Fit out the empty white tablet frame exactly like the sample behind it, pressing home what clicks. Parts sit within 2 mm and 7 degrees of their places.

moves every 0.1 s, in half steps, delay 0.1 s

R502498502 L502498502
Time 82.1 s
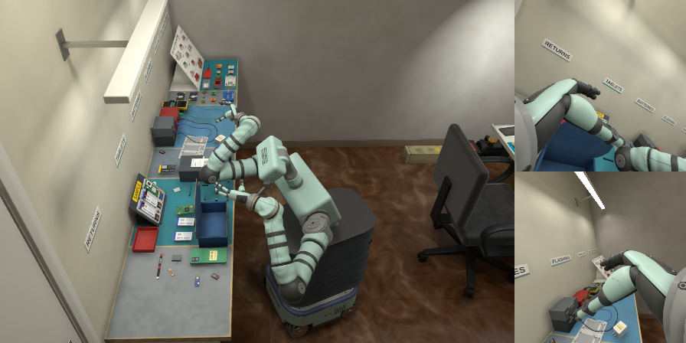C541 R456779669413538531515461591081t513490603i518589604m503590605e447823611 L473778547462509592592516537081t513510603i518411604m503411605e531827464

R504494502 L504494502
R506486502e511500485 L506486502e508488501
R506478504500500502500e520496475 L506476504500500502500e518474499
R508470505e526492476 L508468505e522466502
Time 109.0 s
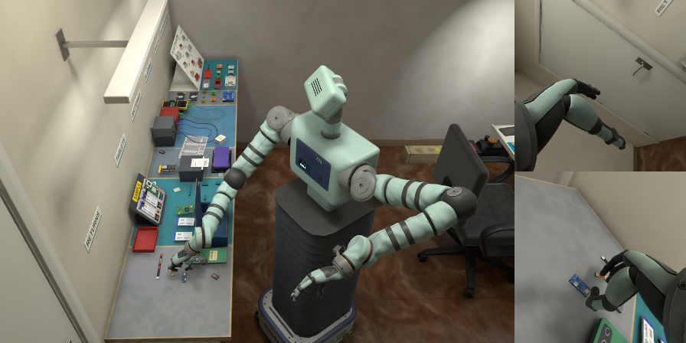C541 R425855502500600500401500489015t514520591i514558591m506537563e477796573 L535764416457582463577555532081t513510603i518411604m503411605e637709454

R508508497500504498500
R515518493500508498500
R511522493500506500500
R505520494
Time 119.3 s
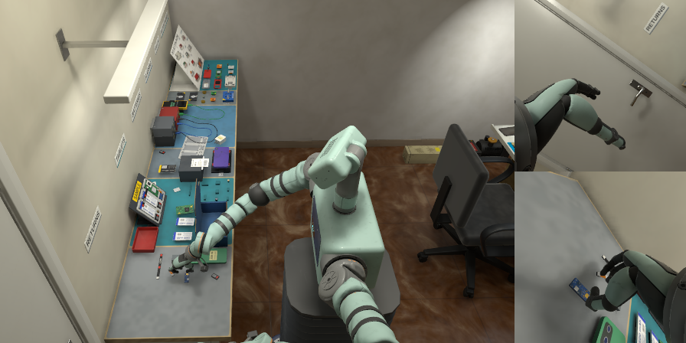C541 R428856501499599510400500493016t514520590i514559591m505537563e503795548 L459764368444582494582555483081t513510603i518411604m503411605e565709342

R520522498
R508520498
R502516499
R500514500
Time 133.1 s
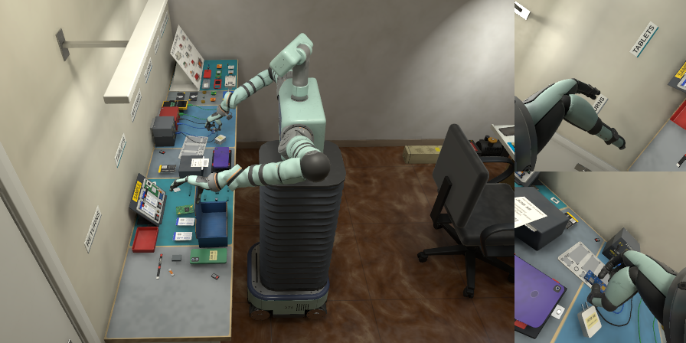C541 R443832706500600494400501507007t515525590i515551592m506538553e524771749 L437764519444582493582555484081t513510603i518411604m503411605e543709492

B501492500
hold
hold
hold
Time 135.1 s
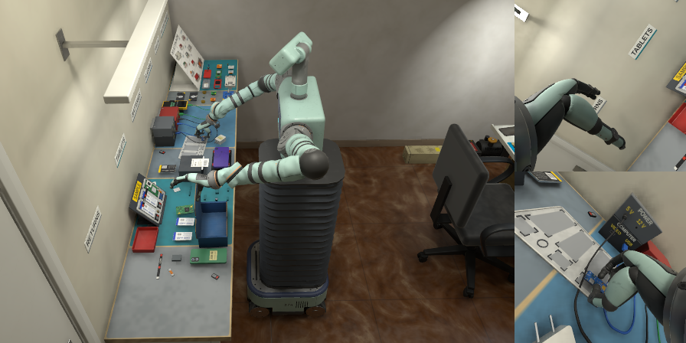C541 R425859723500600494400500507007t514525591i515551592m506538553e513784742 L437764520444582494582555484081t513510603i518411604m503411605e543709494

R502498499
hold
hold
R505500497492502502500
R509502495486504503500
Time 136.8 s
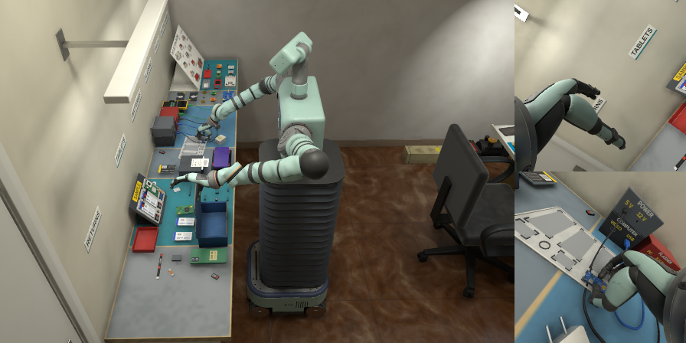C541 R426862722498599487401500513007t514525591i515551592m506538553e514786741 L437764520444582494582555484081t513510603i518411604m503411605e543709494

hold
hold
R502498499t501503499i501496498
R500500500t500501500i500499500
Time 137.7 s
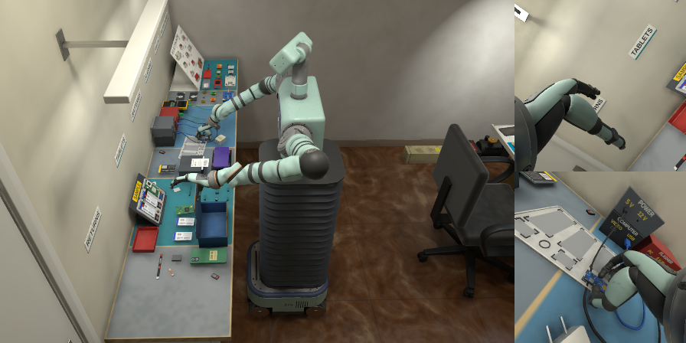C541 R426862722498599487401500513011t514523590i515553592m506538553e514787741 L437764520444582494582555484081t513510603i518411604m503411605e543709494

R502488499i499503500m500499503
R503488501t500501500i499502500m500499506
Rm500498506
Rm500499506
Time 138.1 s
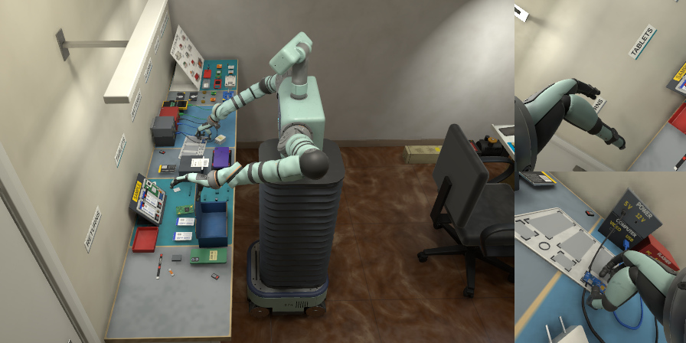C541 R426861722498599487401500513012t514522591i514556592m506537557e514786741 L437764520444582494582555484081t513510603i518411604m503411605e543709494

R500496500
hold
hold
Rt500503500i500497500m500501501
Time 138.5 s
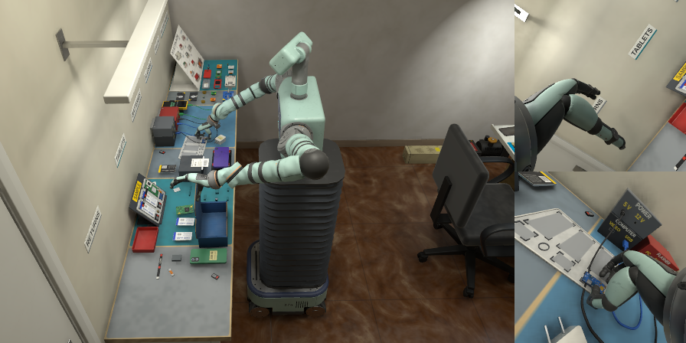C541 R426860722498599487401500513011t514523591i514556592m506536562e514786741 L437764520444582494582555484081t513510603i518411604m503411605e543709494

Rt501505500i501495500
Ri501495500
Ri501494500
Ri500495500
Rt500501500
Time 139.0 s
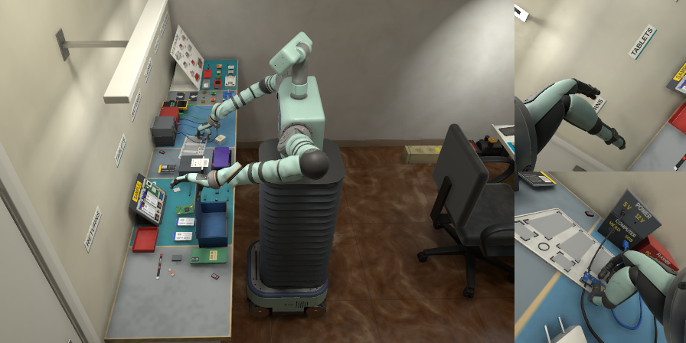C541 R426860722498599487401500513003t515527591i515549592m506537562e514786741 L437764520444582494582555484081t513510603i518411604m503411605e543709494

Rt500502500
Rt500503500
Rt499500499i500499499
Rt500502498i501497498m500500499
R502498499503500501500t500502500i500500499m499500500
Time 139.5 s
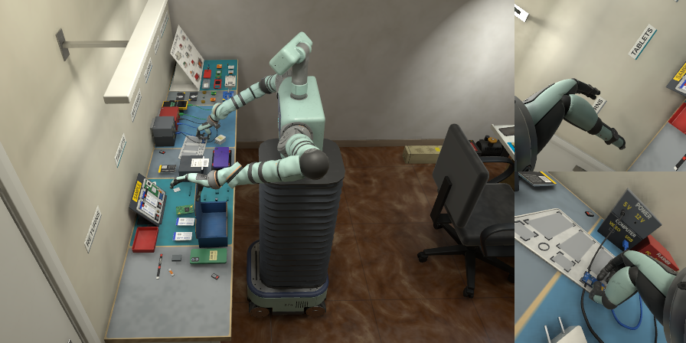C541 R426860722498599487401500513000t515530590i516546591m506537562e514786741 L437764520444582494582555484081t513510603i518411604m503411605e543709494

R503498496515500499500t500501500i500499500
R503500496526500497500t500503499i500497499m500500498
R502506499520500498500t500503498m500500497
R502510499t500501501i500502501m500500501
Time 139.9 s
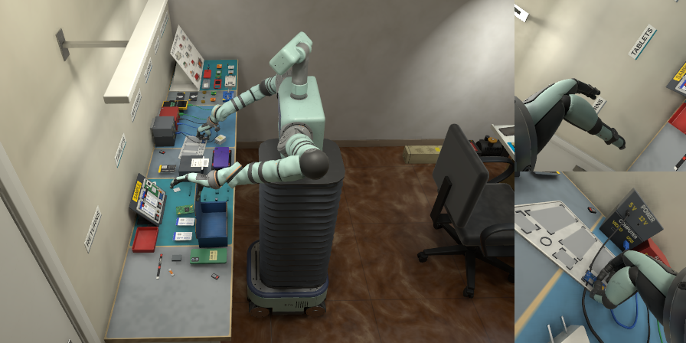C541 R426862722500600500401500512000t515532589i516544590m505537560e514789739 L437764520444582494582555484081t513510603i518411604m503411605e543709494

R500512500m500500502
R502514499
R502518499t500499502i499504503
R500524500t500498502i499505503
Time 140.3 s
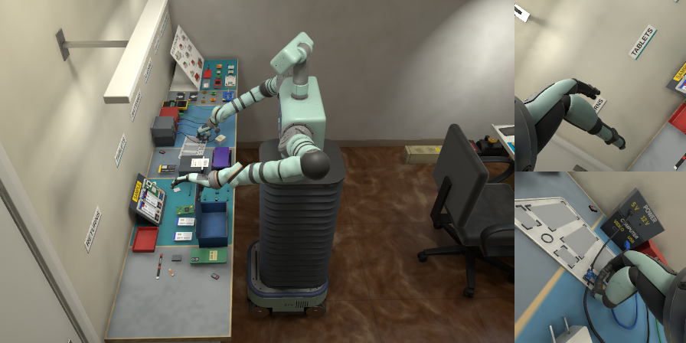C541 R426862722499600501401499512000t515534589i516545589m505537562e514790738 L438764520444582494582555484081t513510603i518411604m503411605e543709494

R501528502i499505504
R501532502i499504504
R500530500t500499502i499502503
Rt501501501i500499502m500500497
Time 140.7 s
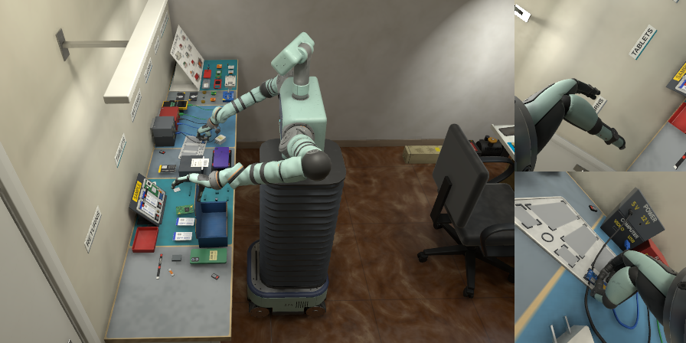C541 R426863722498600501401498512000t515533588i516545588m505537562e514790738 L438764519443582494582555484081t513510603i518411604m503411605e543709494

Rt501502501
Ri500499502
R502520499m500500497
R502508499
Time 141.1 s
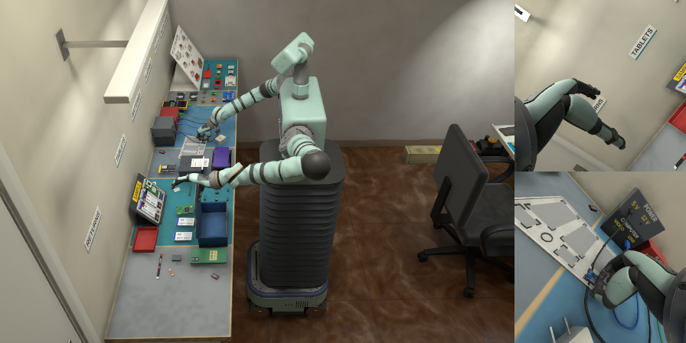C541 R426863722498600500401498513000t515534587i516544588m505537559e514790738 L438764519443582494582555484081t513510603i518411604m503411605e543710494

R502498499
R502490499m500500497
R502480499t500502500
R503474501t499498501i499503501m500500503
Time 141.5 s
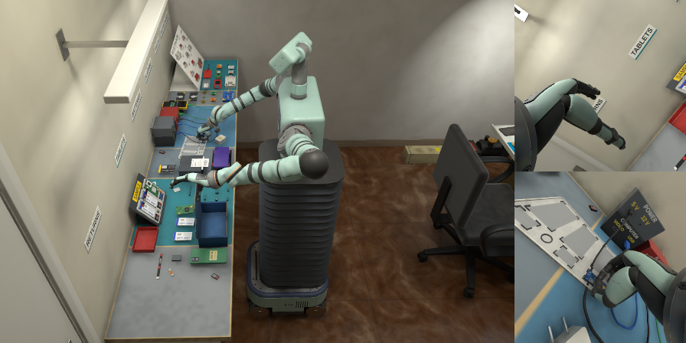C541 R426861722500600500401500512000t515534589i516544590m505537555e514789739 L437764520444582493582555484081t513510603i518411604m503411605e543709494

R503472505i499503501
R504474507t500498501
R503484505m500501503
R500492504m500500502
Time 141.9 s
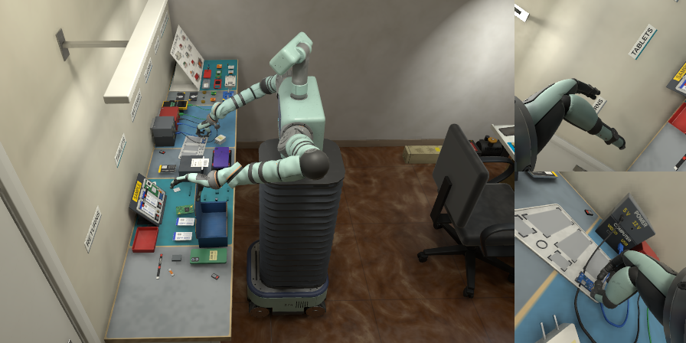C541 R426856723500600500401499512000t514532590i515547591m505537559e515786741 L437764520444582494582555484081t513510603i518411604m503411605e543709494

Rm500500502
R503496501
Rm500500501
Rm500500501
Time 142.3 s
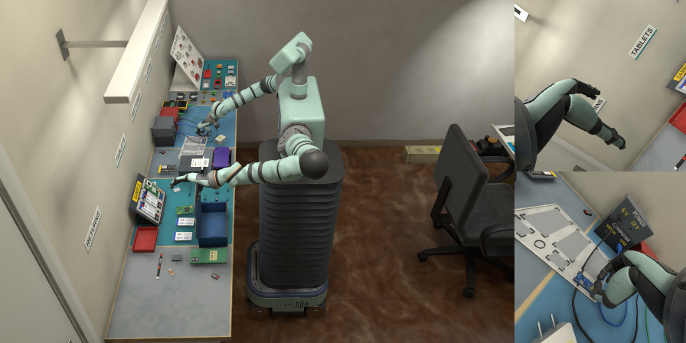C541 R426856723500600500401500512000t515532590i515547591m505537561e515786742 L437764520444582494582555484081t513510603i518411604m503411605e543709494

R502496499t500497500i500503500
R501484493501500502500t500491500i499509500
R499468485500496504500t499486501i498513500
R498460471501488511500t499483501i498516500
R499456460503482514500t498483503i498517503
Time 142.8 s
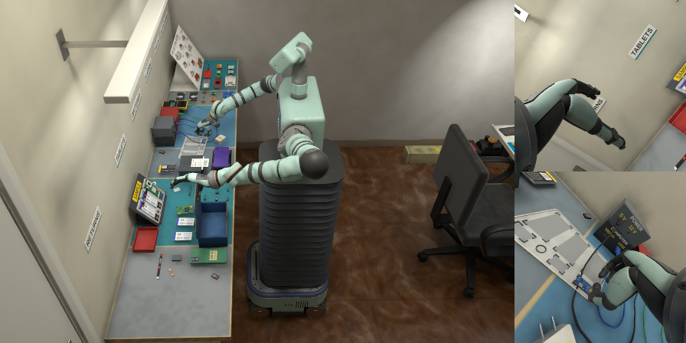C541 R426853722498600501401498511009t514524591i515555592m506537562e516785742 L437764520444582494582555484081t513510603i518411604m503411605e543709494

R497450447504478516500t499486505i499514505
R495446437505474518500t499491504
R494444430506470519500
R492444427507470517500
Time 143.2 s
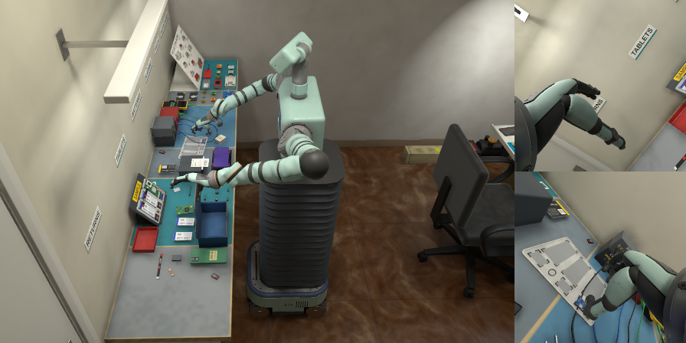C541 R424841708484599503402484491037t513506596i513574596m506537562e517784743 L437764520444582494582555484081t513510603i518411604m503411605e543709494

R492446427507470517500e482490501
R493446424505470518500
R493446424506470515500
R493448424506468515500
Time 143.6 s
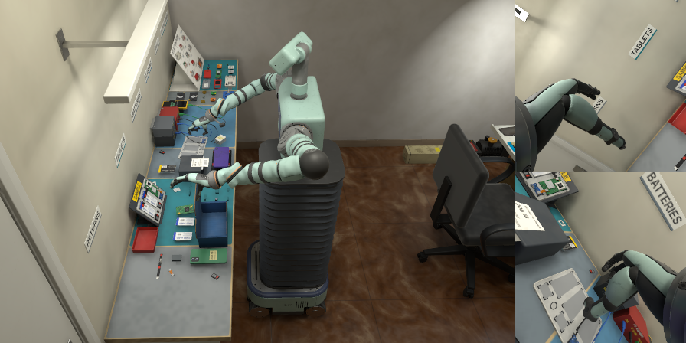C541 R421829692470595503409473468038t513505596i513574597m506537562e512782743 L437764520444582494582555484081t513510603i518411604m503411605e543709494

R494448421505468513500
R494448421505468513500
R494448421505468513500
R494448421506466511500
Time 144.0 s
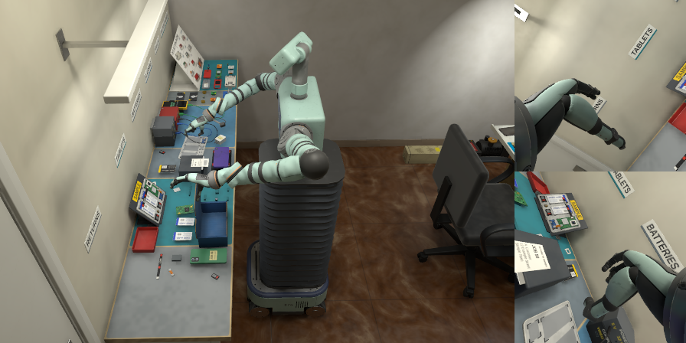C541 R419819676461592500421467448038t513505596i513574597m506537562e506781741 L437764520444582494582555484081t513510603i518411604m503411605e543709494

R494450421506466511500
R496450420504466512500
R497450420503466510500
R497452420505466509500
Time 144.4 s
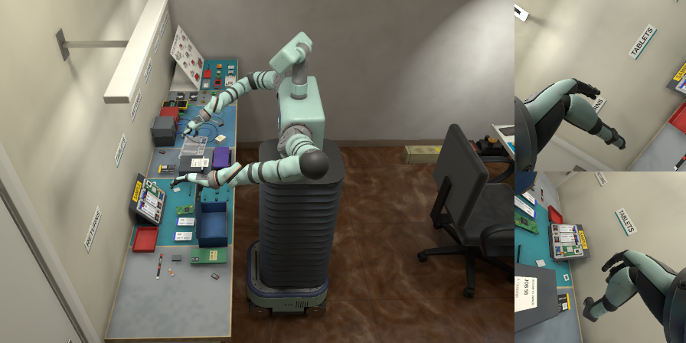C541 R417807656454588492443463427038t513505596i513574597m506537562e491775736 L437764520444582494582555484081t513510603i518411604m503411605e543709494

R500454420505468509500
R503456421502468508500
R506462431501472506500
R508470443501478506500
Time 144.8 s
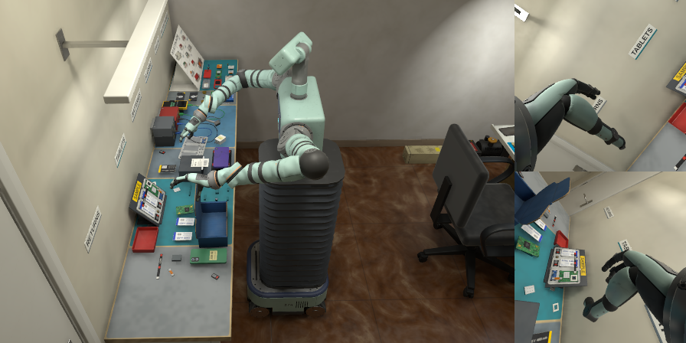C541 R417799640451586484462463415038t513505596i513574597m506537562e482770730 L437764520444582494582555484081t513510603i518411604m503411605e543709494

R508484468500486504500
hold
R504496503
hold
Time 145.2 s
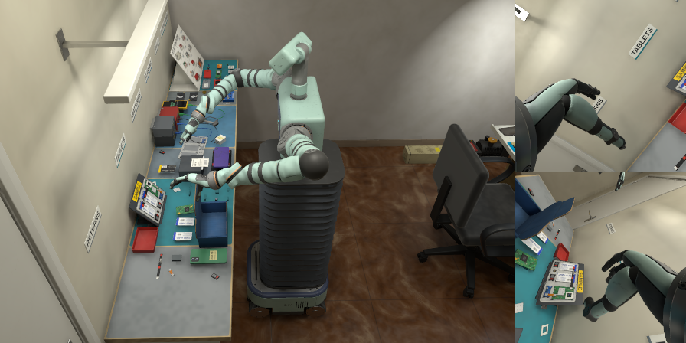C541 R418795631451584479473463411038t512505596i513574597m506537562e477767726 L437764520444582494582555484081t513510603i518411604m503411605e543709494

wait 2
R501498502
hold
R502498504
hold
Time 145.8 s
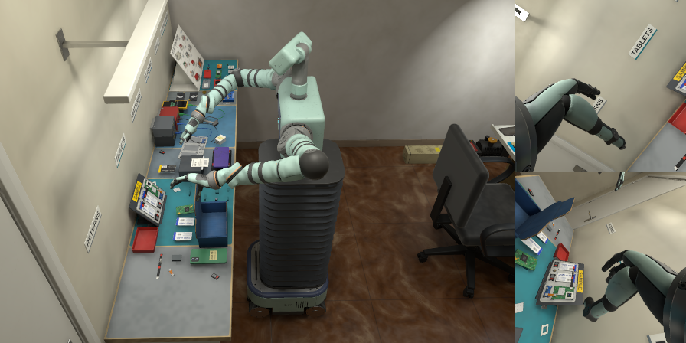C541 R417795631451584479473462411038t512505596i513574597m506537562e477767727 L437764520444582494582555484081t513510603i518411604m503411605e543709494

hold
hold
R503502501 L503500501
R503512501e496512500 L501512502e497516499
R501526502e494528501 L501526502e498532501
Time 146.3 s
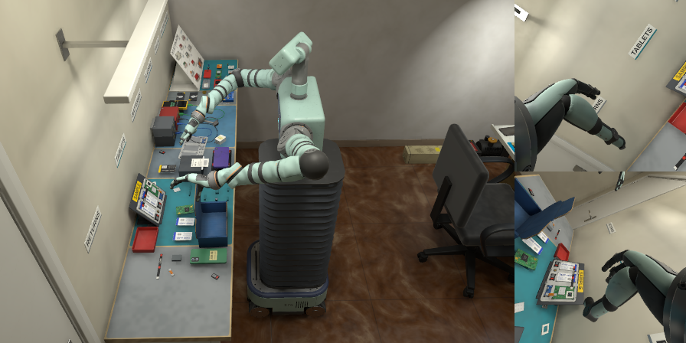C541 R418797632451584479473462411038t512505596i513574597m506537562e477768727 L437765520444582494582555484081t513510603i518411604m503411605e543711494

R501540502e494544501 L501540502e498544501
R500548500500500500500e496550500 L501548502e497546499
R501550502e496552500 L501548502e495546498
R501540502e495546503 L503540501e498542501
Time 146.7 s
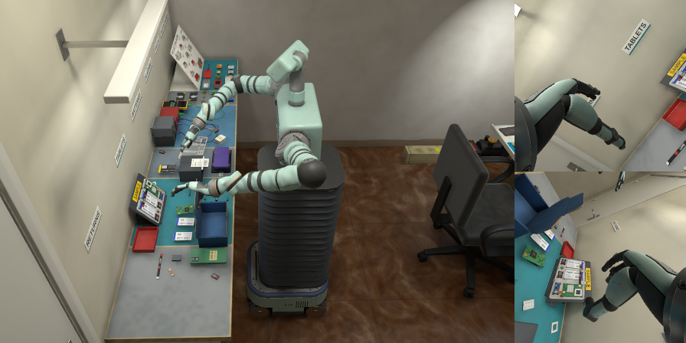C541 R417808632451585479473463411038t512505596i513574597m506537562e476779727 L436776520444583494582555484081t513510603i518411604m503411605e542721494

R503534501e492544502 L503534501500500500500e499538503
R504534503500500500500e492544502 L504534503e500538504
R504540503e493546504 L503540501e499542503
R501538502e492548502 L503538501e499542503
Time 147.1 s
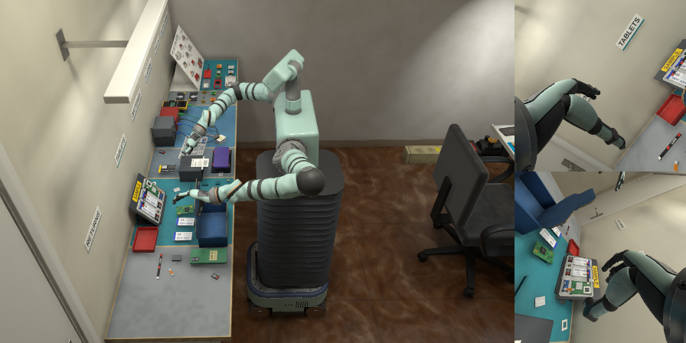C541 R417817632451585480473463411038t512505596i513574597m506537562e475789728 L437786520444583494582555484081t513510603i518411604m503411605e542730495

R500534500e492546502 L503534501e502540504
R503534501e492544502 L503532501e502540504
R504526503e491540505 L504526503e506538506
R504512503e489528506 L505512502e509530509
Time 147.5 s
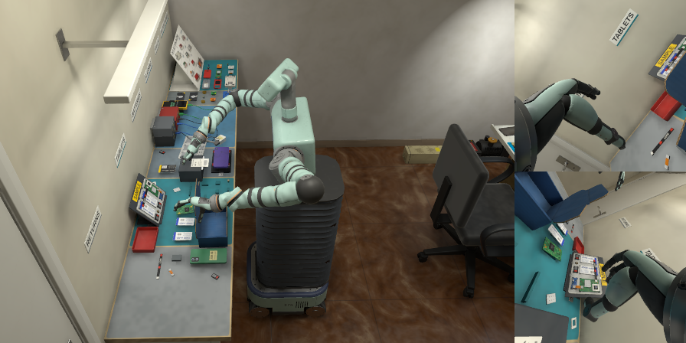C541 R417825632451585479473463411038t512505596i513574597m506537562e473799729 L437794520444583494582555484081t513510603i518411604m503411605e543738496

R503500501 L505500502
hold
hold
hold
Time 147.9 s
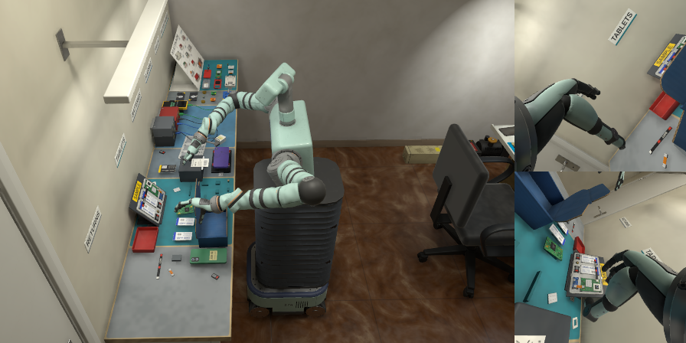C541 R417825632451585479473463411038t513505596i513574597m506537562e472800729 L437794520444583494582555484081t513510603i518411604m503411605e545740497

hold
R498506483503494496500
R494512463505488493500 L501498502
R490520448509482491500
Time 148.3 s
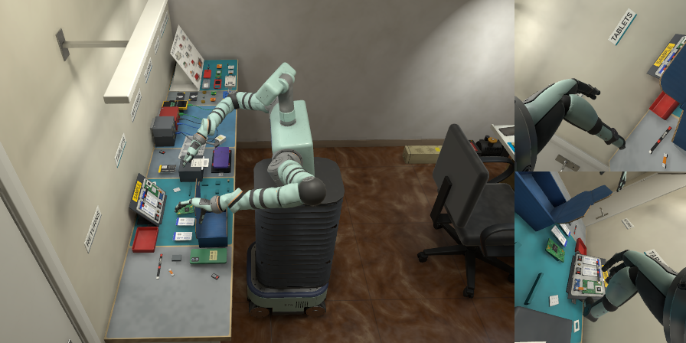C541 R417827628454586479476465409038t513505596i513574597m506537562e469799725 L437794520444583494582555484081t513510603i518411604m503411605e544740497

R490526439511478487500
R491530437513476486500
R492532434515476485500
R495532435516476483500
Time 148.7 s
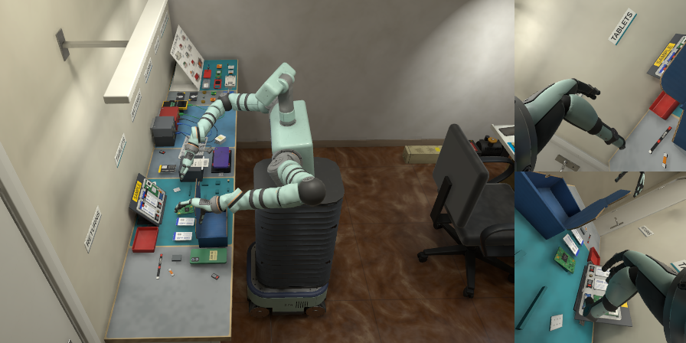C541 R414834613467593481489477403038t513505596i513574597m506537562e458794711 L437794520444583494582555484081t513510603i518411604m503411605e544740497

R495532437516476483500
R496532441516478483500
R497534443516478483500
R498534446516480483500
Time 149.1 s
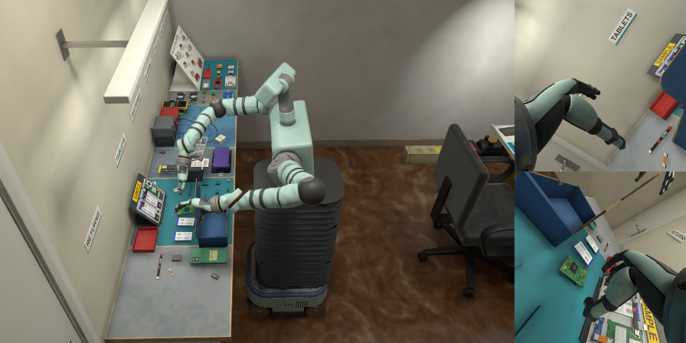C541 R413843599484598489505489401038t512505596i513574597m506537562e451793691 L437794520444583494582555484081t513510603i518411604m503411605e544740497

R500534453516482483500
R502532465514484483500
R503528476511488487500
R503520489507492492500
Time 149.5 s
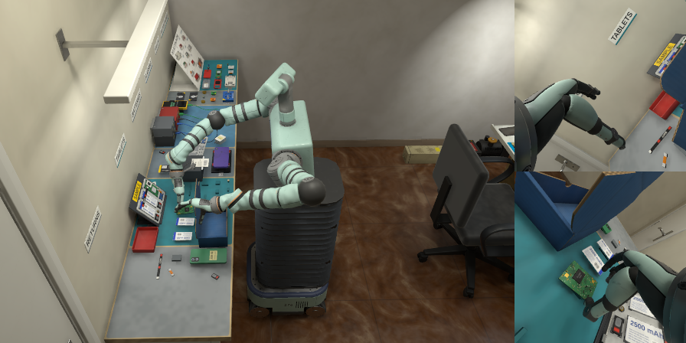C541 R414851591497600498517498401038t512505596i513574597m506537562e451796672 L437794520444583494582555484081t513510603i518411604m503411605e544740497

R502512499
R501508502502500499500
R501504502502500499500
hold
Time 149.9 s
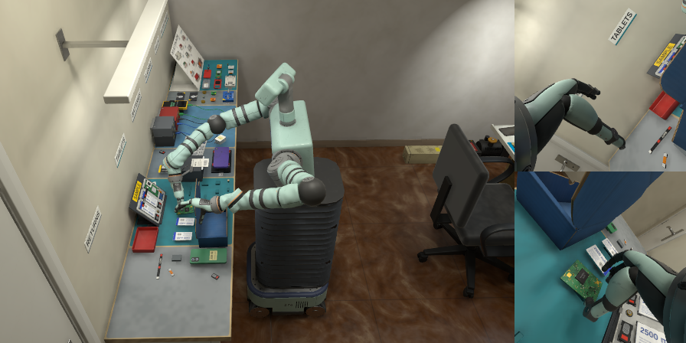C541 R414853591500600500518500402038t512505596i513574597m506537562e452797669 L437794520444583494582555484081t513510603i518411604m503411605e544740497

R503498501
hold
hold
hold
R509508500500498500500
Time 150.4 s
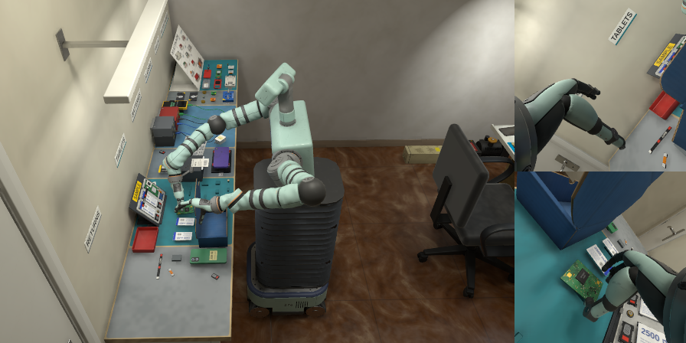C541 R414853590500600500519500402038t512505596i513574597m506537562e452797668 L437794520444583494582555484081t513510603i518411604m503411605e544740497

R514520497
R512522498
R508520502
R506516503
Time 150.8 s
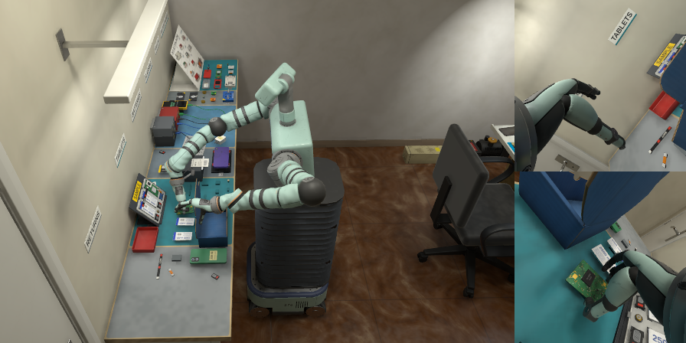C541 R416858590500600500519500402038t512505596i513574597m506537562e453800668 L437794520444583494582555484081t513510603i518411604m503411605e544740497

R504512503
R504508503
R503504501
hold
